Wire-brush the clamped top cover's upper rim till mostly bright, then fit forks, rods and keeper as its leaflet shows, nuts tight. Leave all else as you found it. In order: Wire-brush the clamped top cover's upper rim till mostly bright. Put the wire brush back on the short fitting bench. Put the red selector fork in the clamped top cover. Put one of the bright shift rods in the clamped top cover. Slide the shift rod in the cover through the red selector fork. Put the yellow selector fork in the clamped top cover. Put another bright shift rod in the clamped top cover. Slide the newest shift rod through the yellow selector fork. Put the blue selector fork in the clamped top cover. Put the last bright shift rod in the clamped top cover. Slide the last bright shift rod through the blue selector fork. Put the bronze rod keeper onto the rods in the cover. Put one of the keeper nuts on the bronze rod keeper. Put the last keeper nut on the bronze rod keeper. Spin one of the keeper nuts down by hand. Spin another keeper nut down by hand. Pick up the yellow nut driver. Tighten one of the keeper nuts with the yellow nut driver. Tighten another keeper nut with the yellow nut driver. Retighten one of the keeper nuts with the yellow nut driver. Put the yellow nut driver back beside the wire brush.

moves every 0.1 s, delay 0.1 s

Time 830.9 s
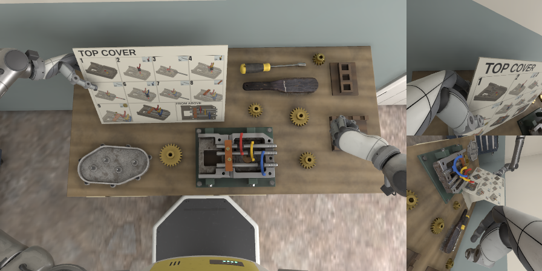C580 R596714297516568572402503520006t516535634i517567636m507547580r489544571e631702181 L418722331575550456483451415028t515471634i525426635m506428635r488428631e358658248

hold
Li500499500
hold
hold
hold
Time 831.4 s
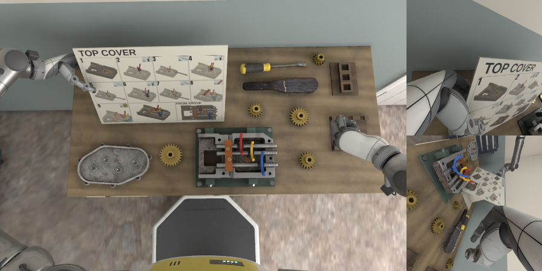C580 R596714297516568572402503520006t516535634i517567636m507547580r489544571e631702181 L418722331575550456483451415043t514479634i525419635m506420635r488419631e358658248

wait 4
L498499499
L488499499
L477499498e499497498
L469499498
L467499496
